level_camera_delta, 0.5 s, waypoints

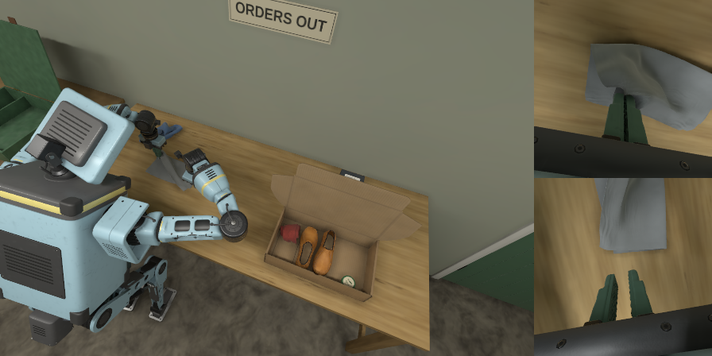R -281 958 714, -23 94 27, 35 -18 92, 16. L -477 970 863, 0 100 -1, 94 0 -35, 2. Base. Camera 1071, 5 79 61, 100 -6 0

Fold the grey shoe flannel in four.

R500500500 L481523492500500500498 B500500500
